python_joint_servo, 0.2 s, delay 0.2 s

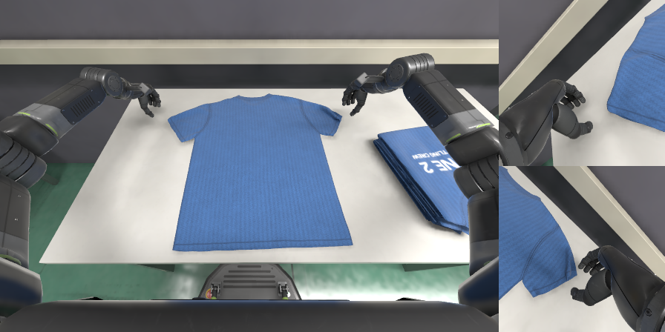R joints 72 46 -57 65 65 -60 6, 661 -370 92, 2 -1 -100, 99 14 2, 42, tips 15 18 124, 21 75 125, 4 75 125, -13 76 122, -28 77 109. L joints 80 44 -80 54 79 -43 3, 694 378 57, 8 0 -100, -99 13 -8, 41, tips 15 -19 125, 21 -75 126, 4 -75 125, -13 -76 122, -28 -77 110. Torso joints 256. Base. Head 0 52. Camera 104 0 533, 56 0 -83, 0 -100 0
right.servo_j([1.253, 0.802, -0.992, 1.135, 1.129, -1.051, 0.102])
right.gripper.move(0.042)
right.move_thumb(0.015, 0.018, 0.124)
right.move_index(0.021, 0.075, 0.125)
right.move_middle(0.004, 0.075, 0.125)
right.move_ring(-0.013, 0.076, 0.122)
right.move_little(-0.028, 0.077, 0.109)
left.servo_j([1.402, 0.767, -1.398, 0.941, 1.375, -0.742, 0.056])
left.gripper.move(0.041)
left.move_thumb(0.015, -0.019, 0.125)
left.move_index(0.021, -0.075, 0.126)
left.move_middle(0.004, -0.075, 0.125)
left.move_ring(-0.013, -0.076, 0.122)
left.move_little(-0.028, -0.077, 0.110)
torso.move(0.256)
base.move(0.000, 0.000, 0.000)
head.move(0.001, 0.906)

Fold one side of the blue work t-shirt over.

right.servo_j([1.192, 0.905, -0.973, 1.484, 1.180, -1.131, 0.147])
left.servo_j([1.397, 0.782, -1.368, 0.964, 1.431, -0.751, -0.068])
left.move_thumb(0.015, -0.018, 0.125)
head.move(0.002, 0.905)
